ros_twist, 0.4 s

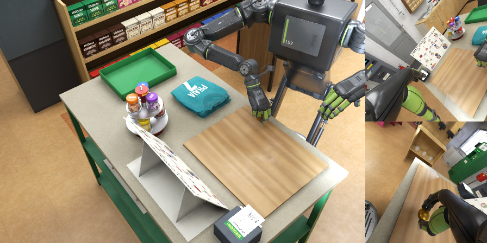R 345 -22 889, 1 1 -100, 49 87 1, 25, tips 16 26 124, 23 66 125, 6 66 125, -10 40 62, -21 40 56. L 466 272 1202, -1 0 -100, -77 64 0, 96, tips 15 12 123, 21 -106 124, 4 -106 125, -13 -107 122, -28 -104 102. Base. Camera 1328 368 1955, -53 -44 -73, -60 80 -6

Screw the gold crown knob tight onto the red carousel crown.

right_twist: {linear: {x: 0.110, y: -0.168, z: 0.096}, angular: {x: -0.01, y: -0.01, z: -0.50}}
right_gripper: {position: 0.010}
right_thumb: {thumb_x: 0.003, thumb_y: 0.008, thumb_z: -0.003}
right_index: {index_x: -0.001, index_y: -0.003, index_z: -0.002}
right_middle: {middle_x: 0.000, middle_y: -0.003, middle_z: -0.001}
right_ring: {ring_x: 0.000, ring_y: 0.002, ring_z: -0.010}
right_little: {little_x: -0.003, little_y: 0.003, little_z: -0.006}
left_twist: {linear: {x: 0.000, y: -0.001, z: 0.000}, angular: {x: 0.00, y: 0.00, z: 0.00}}
left_gripper: {position: 0.096}
left_thumb: {thumb_x: 0.000, thumb_y: 0.000, thumb_z: 0.000}
left_index: {index_x: 0.000, index_y: 0.000, index_z: 0.000}
left_middle: {middle_x: 0.000, middle_y: 0.000, middle_z: 0.000}
left_ring: {ring_x: 0.000, ring_y: 0.000, ring_z: 0.000}
left_little: {little_x: 0.000, little_y: 0.000, little_z: 0.000}
cmd_vel: {linear: {x: 0.000, y: 0.000}, angular: {z: 0.000}}
